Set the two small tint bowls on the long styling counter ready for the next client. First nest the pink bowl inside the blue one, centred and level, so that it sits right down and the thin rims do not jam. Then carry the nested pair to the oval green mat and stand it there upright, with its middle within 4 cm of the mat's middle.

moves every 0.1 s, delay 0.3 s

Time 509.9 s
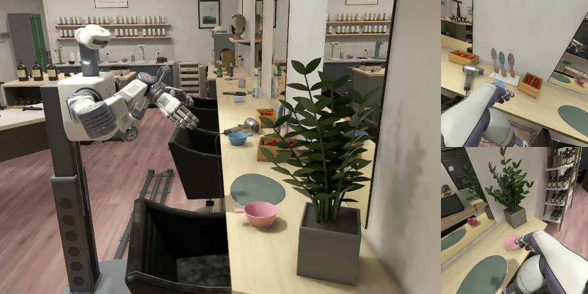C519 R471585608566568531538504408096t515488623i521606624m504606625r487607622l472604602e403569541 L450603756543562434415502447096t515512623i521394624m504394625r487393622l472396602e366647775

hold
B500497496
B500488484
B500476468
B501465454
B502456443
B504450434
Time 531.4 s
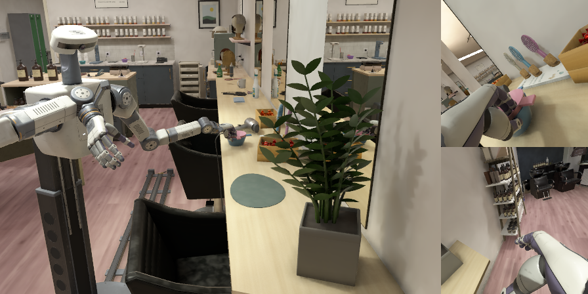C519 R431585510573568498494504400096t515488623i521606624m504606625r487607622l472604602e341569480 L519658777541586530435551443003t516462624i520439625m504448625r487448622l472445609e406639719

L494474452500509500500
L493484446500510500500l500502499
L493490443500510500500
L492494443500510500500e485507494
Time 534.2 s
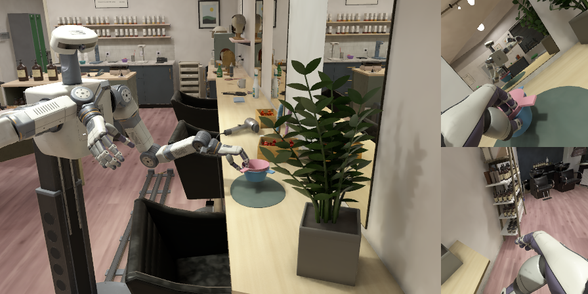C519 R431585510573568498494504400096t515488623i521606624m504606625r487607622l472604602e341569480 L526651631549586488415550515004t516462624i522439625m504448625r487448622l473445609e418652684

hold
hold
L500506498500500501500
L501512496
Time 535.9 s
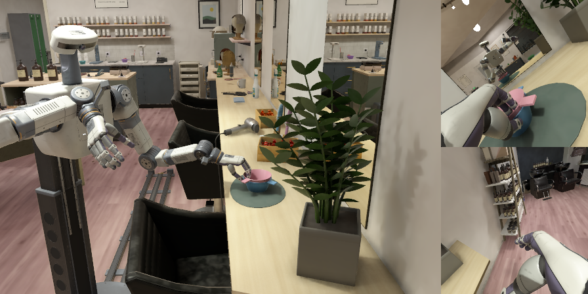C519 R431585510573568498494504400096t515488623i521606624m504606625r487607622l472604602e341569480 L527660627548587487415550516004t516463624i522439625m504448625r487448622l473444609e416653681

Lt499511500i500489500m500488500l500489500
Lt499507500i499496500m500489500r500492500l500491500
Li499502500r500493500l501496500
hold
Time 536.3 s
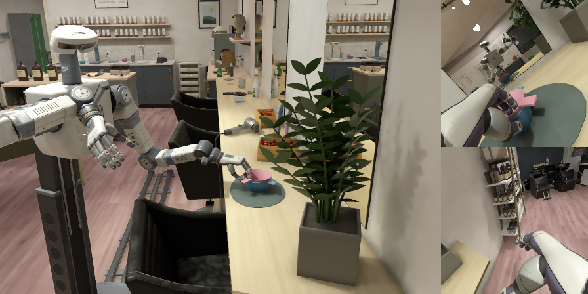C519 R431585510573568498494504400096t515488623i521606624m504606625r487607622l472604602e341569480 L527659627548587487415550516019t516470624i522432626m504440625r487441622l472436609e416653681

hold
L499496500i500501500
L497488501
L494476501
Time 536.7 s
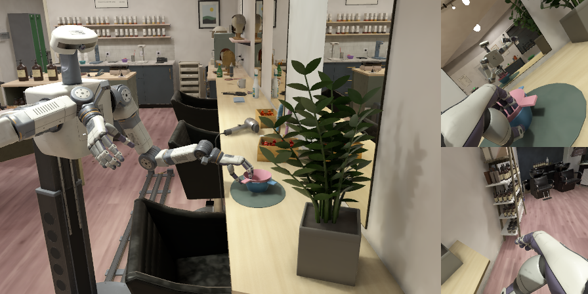C519 R431585510573568498494504400096t515488623i521606624m504606625r487607622l472604602e341569480 L527659627548587487415550516028t515474624i521431626m504432625r487432622l473430609e416653681

L490465502
L481460503
L469462506
L461468507
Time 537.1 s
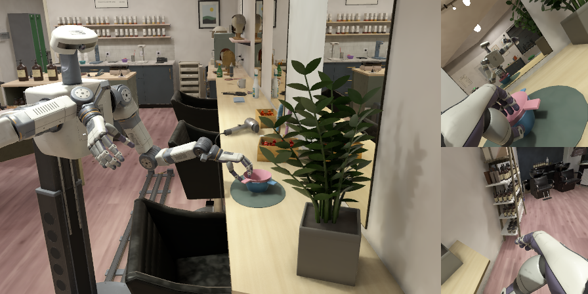C519 R431585510573568498494504400096t515488623i521606624m504606625r487607622l472604602e341569480 L525653628548587487415550516027t515474624i521432626m504432625r487432622l473430609e417653682

L460474507e487501513
L466480506
L476487505
L486492503
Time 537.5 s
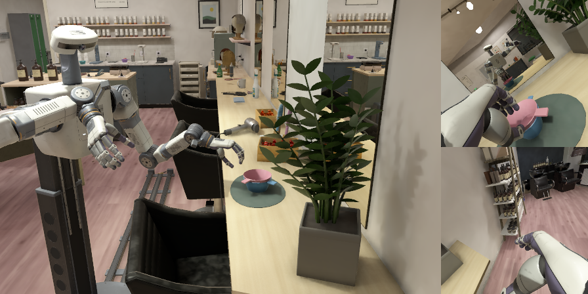C519 R431585510573568498494504400096t515488623i521606624m504606625r487607622l472604602e341569480 L512638630549586487415550516027t515474624i521432626m504432625r487432622l473430609e413653687

L494497501
hold
L500500500
hold
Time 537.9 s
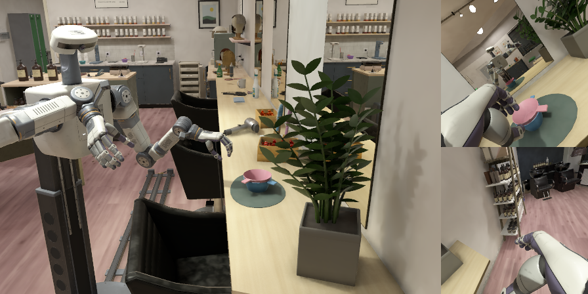C519 R431585510573568498494504400096t515488623i521606624m504606625r487607622l472604602e341569480 L503633632549586487415550516027t515474624i521432626m504432625r487432622l473430609e411653689

hold
hold
hold
hold
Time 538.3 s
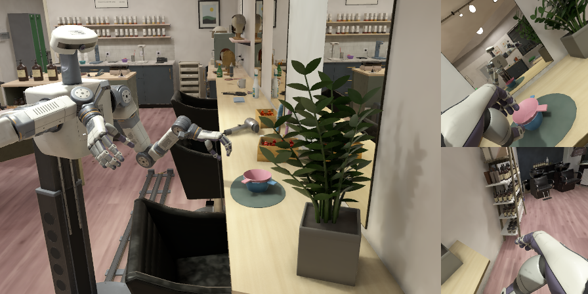C519 R431585510573568498494504400096t515488623i521606624m504606625r487607622l472604602e341569480 L503633632548587487415550516027t515474624i521432626m504432625r487432622l473430609e411653689

hold
hold
hold
hold
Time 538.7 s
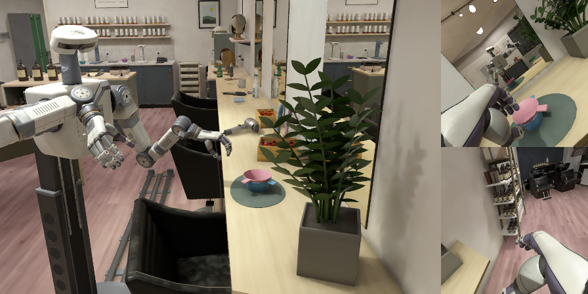C519 R431585510573568498494504400096t515488623i521606624m504606625r487607622l472604602e341569480 L503633632548587487415550516027t515474624i521432626m504432625r487432622l473430609e411653689

done
